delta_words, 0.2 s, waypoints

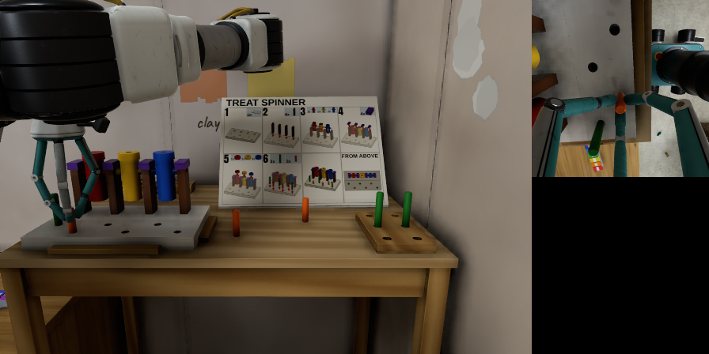R -368 226 626, -1 100 0, -58 -1 -82, 9, tips 0 -11 198, 9 6 198, -9 5 199. Camera 287, 0 24 97, 100 1 0

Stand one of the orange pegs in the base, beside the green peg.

R down 12 tipaway 0 close 9t500508498i488492495m513492495
